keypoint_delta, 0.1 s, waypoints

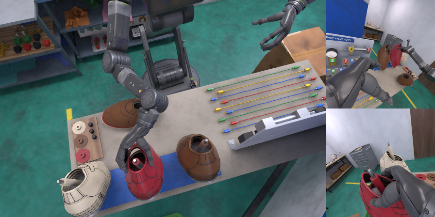R -101 678 75, 20 50 -84, -97 -3 -25, 66, tips 18 4 125, 21 84 126, 4 87 125, -12 90 121, -28 89 109. L 363 614 568, -84 53 -9, -7 7 100, 96, tips 16 12 123, 21 -102 125, 3 -106 126, -13 -107 122, -27 -102 104. Base. Camera 993, -2 92 38, 100 2 0

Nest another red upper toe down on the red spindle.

R498532501498492496511493498t497523498i499487499m500494500r500499500l500500500 L500500499t500499500i500497499m500500500r500502500l499498499 B500500500
